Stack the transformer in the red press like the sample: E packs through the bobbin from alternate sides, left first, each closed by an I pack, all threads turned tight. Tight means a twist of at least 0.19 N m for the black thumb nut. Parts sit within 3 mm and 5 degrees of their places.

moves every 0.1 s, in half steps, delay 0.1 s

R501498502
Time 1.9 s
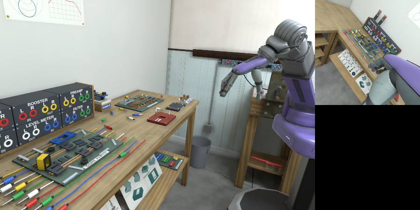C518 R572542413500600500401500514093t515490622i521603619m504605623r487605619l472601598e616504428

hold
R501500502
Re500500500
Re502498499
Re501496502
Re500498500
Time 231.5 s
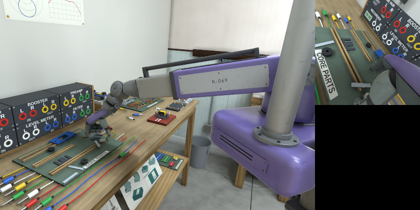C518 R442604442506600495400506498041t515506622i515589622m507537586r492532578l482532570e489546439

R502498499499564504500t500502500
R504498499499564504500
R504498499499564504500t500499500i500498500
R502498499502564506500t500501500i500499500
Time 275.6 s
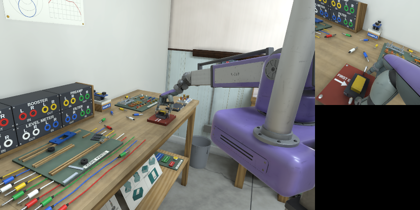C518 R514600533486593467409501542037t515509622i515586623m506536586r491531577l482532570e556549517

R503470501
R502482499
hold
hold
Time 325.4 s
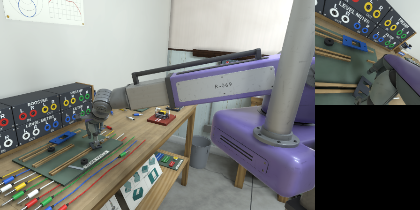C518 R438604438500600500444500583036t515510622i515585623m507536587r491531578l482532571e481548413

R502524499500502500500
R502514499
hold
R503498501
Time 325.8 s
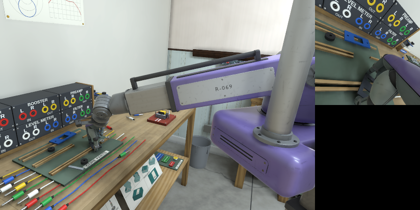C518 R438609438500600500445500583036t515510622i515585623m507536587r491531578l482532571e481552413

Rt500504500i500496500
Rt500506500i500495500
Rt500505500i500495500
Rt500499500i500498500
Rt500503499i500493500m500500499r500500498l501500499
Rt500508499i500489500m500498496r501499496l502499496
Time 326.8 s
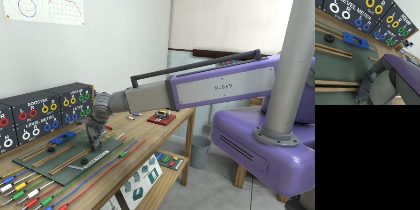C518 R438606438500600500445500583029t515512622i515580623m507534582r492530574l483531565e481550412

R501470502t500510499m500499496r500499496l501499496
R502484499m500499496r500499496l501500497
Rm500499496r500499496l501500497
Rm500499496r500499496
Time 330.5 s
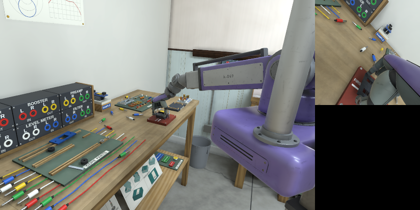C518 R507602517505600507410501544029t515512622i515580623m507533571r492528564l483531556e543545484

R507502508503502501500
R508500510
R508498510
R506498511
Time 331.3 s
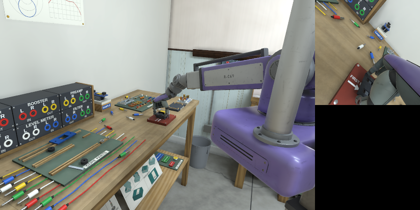C518 R508603521504600508410500544029t515512622i515580623m507533571r492528564l483531556e545546487

R506498511t501511498m500500499r499501498
R508498510
R508498510t501510499
R508498510
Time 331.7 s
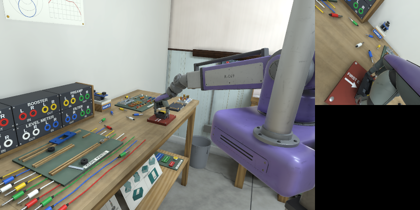C518 R510603523504600508410500544028t515513622i515580623m507533570r492529564l483531556e546546489

R506498511t501507499i500492500r500500499
Rt500503500i500497500r500500499
Rt499500500i500501500r500499500l501500500
Rt500499500r499500500l501500500
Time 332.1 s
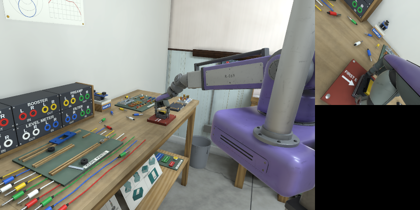C518 R510603525504600508410500544029t515513622i515581623m507533570r492529564l483531556e546546490

Ri500501500r500501500l499500500
Rt500499500r500501500l499500500
Rt500498500i500501500m500500501l500500501
hold
hold
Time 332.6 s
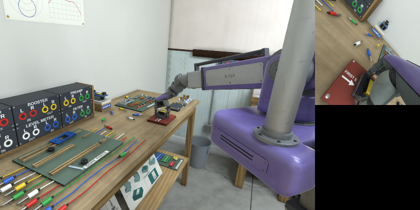C518 R510603525504600508410500544033t515510622i515583623m507532570r492529564l483531556e546546490

Ri500501500m500501507r500500505l500500502
Ri500502500m500502511r500501507l500500506
Rm500502511r500501505l500500507
Rm499503508r499502508l500500510
Rm499502505r499501503l500500507
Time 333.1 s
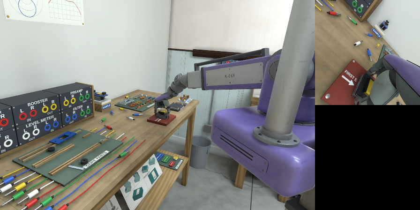C518 R510603525504600508410500544035t515509622i515585623m507534581r492530570l483531561e546546490

R502494499r500501503
R501484496m500501502r500500502l500501502
R500474494r500500502l500501502
R499468492r500500502l500501502
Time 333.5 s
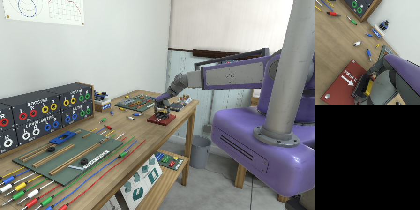C518 R510602525504600508410500544036t515509622i515585623m506536585r492531576l482531568e546545490

R500474494m500500501l500501502
Rl500501502
hold
Rl500500501
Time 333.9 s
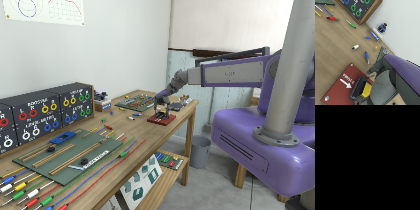C518 R510598524504600508410500544036t515509622i515585623m506536587r492531578l482532570e546541489

R502498499
hold
Rt500498500i500503500
Rt500492500i500509498
Rt500486500i500514497
Rt500484500i500514497
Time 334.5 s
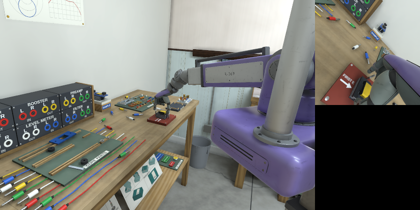C518 R510598524504600508410500544044t515504622i515591622m506536587r492531578l482532570e546541489

Ri500510497
Rt500494499
hold
hold
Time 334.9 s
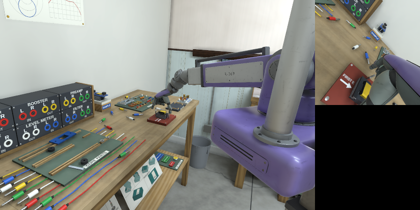C518 R510598524504600508410500544064t515491622i515603618m506536587r492531578l482532570e546541489

R493480488500504500500
R483466472498508501500t500503500i500498500
R466464442497518499500t500506500i500495501
R453476419497526499500t500509500i500493502
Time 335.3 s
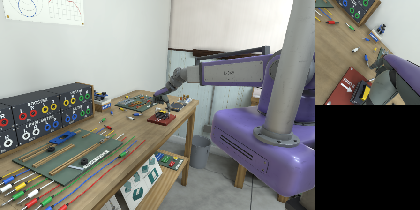C518 R508594520505600507412501548062t515492622i515602619m506536587r492531578l482532570e544539486

R443486402497530499500t500510500i500491503
R442494398498530501500t500509498i500491502
R442498400496530501500t500511490i500490494
R442498398496532501500t500511487i500489488
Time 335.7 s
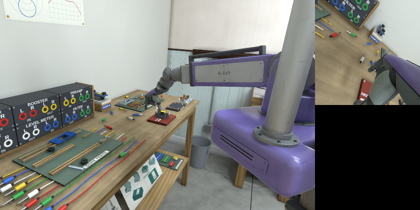C518 R496592502507600505423502564044t515504620i515591622m506536587r492531578l482532570e534536468

R442498400496532501500t501509488i501490484
R442498400496532501500t501508492i501490489
R440498400496532501500t501509495i501490495
R440498400496532501500t501510497i501490499
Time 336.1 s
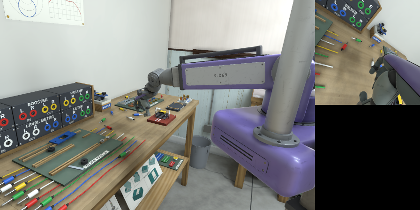C518 R484592482507600501439503579024t516518606i516577606m506536587r492531578l482532570e522535449

R442498400496532501500t501510498i501490499
R442498398496532501500t501510499i501495500
R442498398496532501500i501495500
R440500400496532501500t500501500i500498499
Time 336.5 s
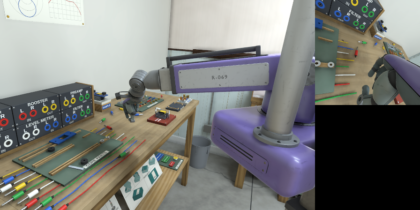C518 R471591462506600498458504591007t518530604i518567605m506536587r492531578l482532570e508535432

R440500400494532502500t500502498i501491496m500499497r500499497l501500498
R443500402494532502500t500497500i500497500m500501500r500500499l501500500
R443498402496530501500t500500501m500500501l500500501
R442498400496532501500t500503499i500498499m500500501l500500501
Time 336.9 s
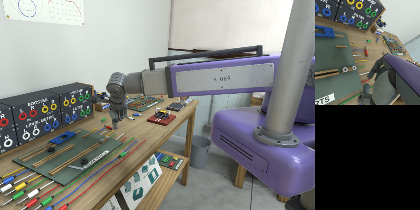C518 R459592443504600495479506598003t518530603i518562604m506536586r492531577l482532569e493535415

R440498400496532501500t501510496i502491495m500498496r500499496l501500497
R442500400497532503500t500501500i500501500m500500501r499500500l500500501
R442500400497530503500m500501502r500500501
R444504403496530501500l500501502
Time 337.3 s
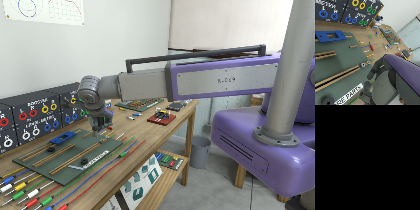C518 R446592423501600494500506600000t518535602i519559603m506535586r491531577l482532569e476535399

R449518412496528501500
R456536425496524501500
R469552445496516501500
R479560465498512501500
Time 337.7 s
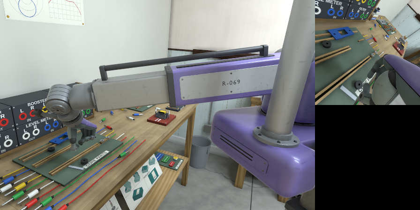C518 R436597406499600492518508598001t518533604i519562604m506536587r492531578l482533570e461538384

R491558482
R497550492
R502528499
R501510502
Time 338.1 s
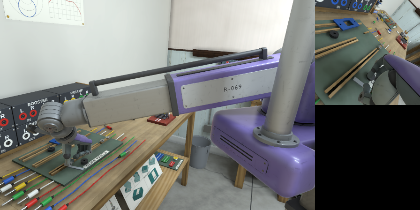C518 R434608402499600492522508597001t518533604i519562604m506536587r492531578l482533570e457548380

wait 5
R501498502
R501498504
hold
R503498501
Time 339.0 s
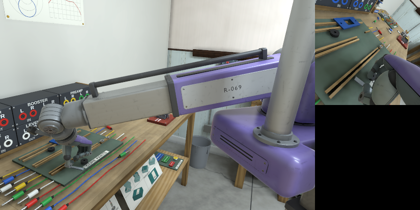C518 R434608403499600492522509597001t518533604i519562604m506536587r492531578l482533570e457550381

hold
hold
R500510500
R500522500500502500500
R500530500
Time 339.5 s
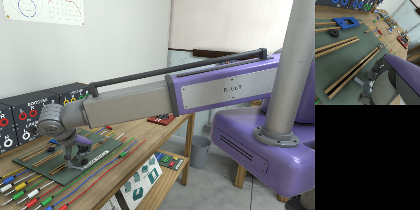C518 R434609403499600492522509597001t518533604i519562604m506536587r492531578l482533570e457550381

R502526499
R502516499
hold
hold
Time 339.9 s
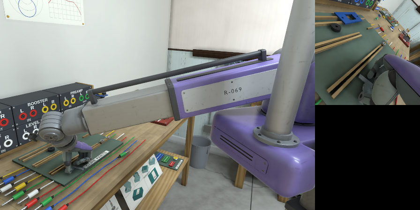C518 R433614403499600492523508597001t518533604i519562604m506536587r492531578l482533570e456554381

Rt500503500i500498500
Rt500505500i500496500
hold
Rt500503500i501496500
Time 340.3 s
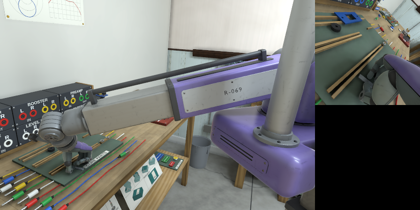C518 R433614403499600492523508597000t518536604i519560604m506536587r492531578l482533570e456555381

Rt500502500i501496499
Rt500502500i501496499
Rt500499499i500499499m500500499
Rt500501498i500498499m500498496r500499497l501499498
R503494501t500502498r500499496l502499496
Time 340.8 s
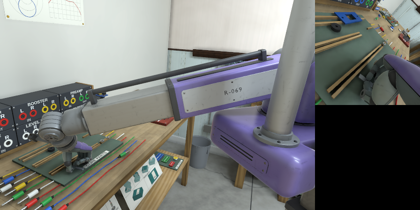C518 R433614402499600492523508597000t518538604i520556603m506536587r492531578l482533570e456555381

R503486501t500504498i500496498m500498496r500499496
R500476500i501496498m500498496r500499496l501499496
R500472500m500498496r500499496l501499496
R503472501m500499496r500499496l501499496
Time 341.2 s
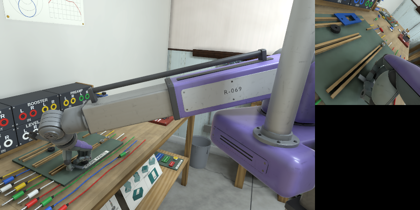C518 R433612402499600492523508597000t518538604i519556603m506534582r492530574l483531566e456553381

R503474501m500499496r500499496l501500497
R501478502m500499496r500499496l501500497
Rm500499496r500500496
hold
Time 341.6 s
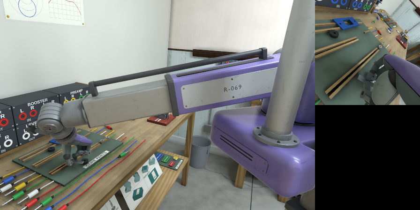C518 R433607402499600492523509597000t518538604i520556603m506533577r492529570l483531561e456548381

Rm500500497r500500497
hold
R503498503501500502500
R506498523499492504500
R511498547501482508500
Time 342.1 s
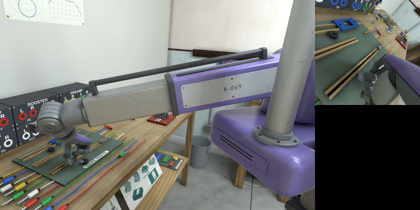C518 R433607403498600492522508597000t518538604i520556603m507532573r492528567l484530559e456548381

R515498577500470513500
R520498597501462515500
R523498611500456517500
R522498613501454519500
